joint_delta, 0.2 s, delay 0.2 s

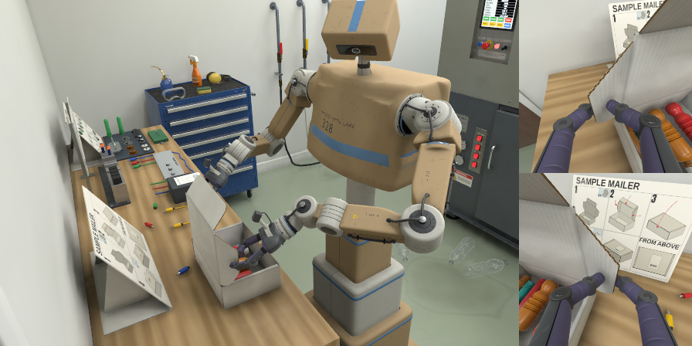R joints 15 27 -24 112 -17 -54 134, 534 -218 187, 85 19 -50, 22 -98 0, 2, tips 0 -9 145, 0 10 147. L joints 49 34 -68 101 -12 -49 161, 561 121 187, 81 -31 -50, -36 -93 -1, 2, tips 0 9 145, 0 -10 146. Torso joints 630. Base. Camera 884 895 865, -42 -78 -45, -86 51 -7

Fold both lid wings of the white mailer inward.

R484486415542664447403498t500512495i500482491 L431465531545571432408498t500489495i500518491 B500500500
